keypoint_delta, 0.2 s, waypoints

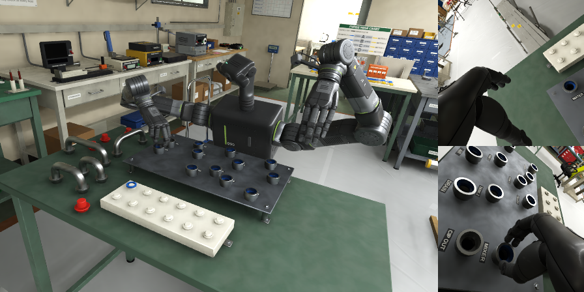R -188 468 991, 0 100 0, 77 0 -64, 32, tips 15 23 124, 24 70 125, 6 71 125, -10 43 56, -22 42 51. L 266 276 724, 0 100 0, 44 0 90, 96, tips 15 12 123, 21 -106 124, 4 -106 125, -13 -107 122, -28 -104 102. Base. Camera 1411, 4 43 90, 100 -8 0

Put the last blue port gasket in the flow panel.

R499494499494500506508500494t500496500i500505500m500504500r500498506l500499503 L500500500 B500500500
